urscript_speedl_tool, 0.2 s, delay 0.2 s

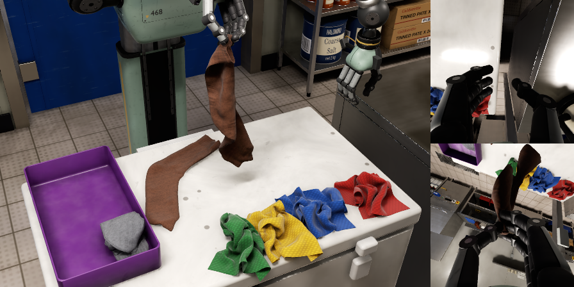R 21 503 1036, 17 75 -64, 74 34 59, 0, tips 0 -6 143, 23 5 144, 0 12 147, -23 5 145. L 392 778 1260, 1 100 1, 90 -1 43, 34, tips 0 26 145, 23 -25 147, 0 -25 147, -23 -25 147. Base. Camera 1780, 0 60 80, 100 0 0

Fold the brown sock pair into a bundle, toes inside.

speedl(in_tool([0.000, 0.000, 0.000, 0.00, 0.00, 0.00]), a=5) # right
rq_move(255) # right
set_thumb([0.000, 0.000, 0.000]) # right
set_index([0.000, 0.000, 0.000]) # right
set_middle([0.000, 0.000, 0.000]) # right
set_ring([0.000, 0.000, 0.000]) # right
speedl(in_tool([0.000, 0.000, 0.000, 0.00, 0.00, 0.00]), a=5) # left
rq_move(187) # left
set_thumb([0.000, 0.000, 0.000]) # left
set_index([0.000, 0.000, 0.000]) # left
set_middle([0.000, 0.000, 0.000]) # left
set_ring([0.000, 0.000, 0.000]) # left
set_base([0.000, 0.000, 0.00])
